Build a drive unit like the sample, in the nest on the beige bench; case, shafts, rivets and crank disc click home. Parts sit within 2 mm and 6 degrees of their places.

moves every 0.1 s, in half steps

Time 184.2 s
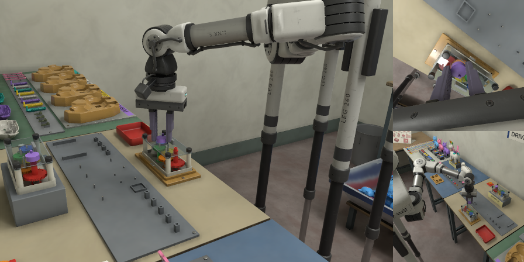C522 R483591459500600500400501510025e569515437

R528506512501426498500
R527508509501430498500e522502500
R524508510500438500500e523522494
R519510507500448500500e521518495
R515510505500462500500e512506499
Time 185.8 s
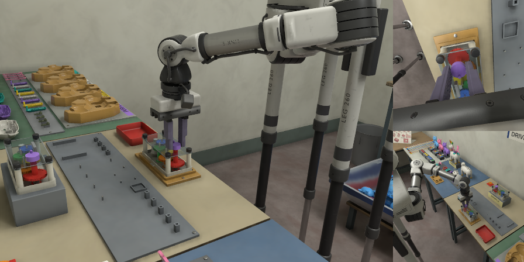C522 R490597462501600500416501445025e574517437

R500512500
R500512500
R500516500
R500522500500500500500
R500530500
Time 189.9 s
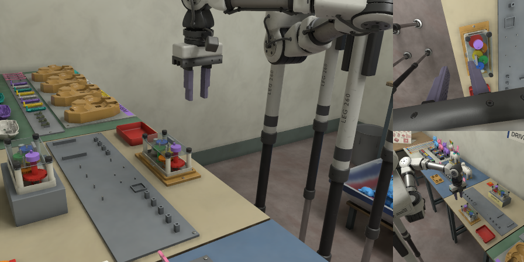C522 R502567469500600500417500445033e588508443

hold
hold
hold
hold
hold
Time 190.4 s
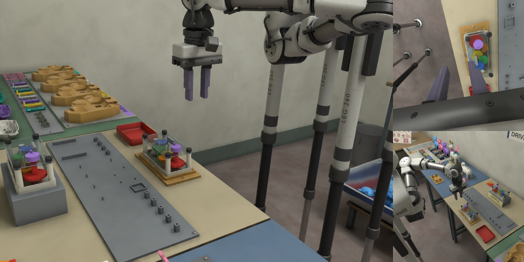C522 R502567469500600500417500445033e588508443

done
